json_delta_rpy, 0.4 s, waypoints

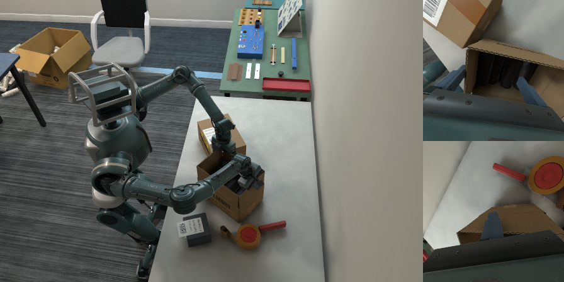R 631 -154 213, 36 6 -93, -64 -71 -29, 0. L 492 19 228, 0 1 -100, 70 -72 -1, 110. Base. Camera 445 -1048 1496, 0 68 -73, 100 -3 -4

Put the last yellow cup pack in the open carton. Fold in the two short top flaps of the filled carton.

{"right": {"position": {"x": -30.0, "y": 32.2, "z": -17.5}, "rotation": {"roll": 11.4, "pitch": 11.1, "yaw": 1.2}, "grip": 0.01}, "left": {"position": {"x": 29.0, "y": -30.2, "z": -12.4}, "rotation": {"roll": -0.5, "pitch": -0.4, "yaw": 0.0}}, "base": {"forward": 0.0, "left": -0.1, "turn_left": 0.0}}
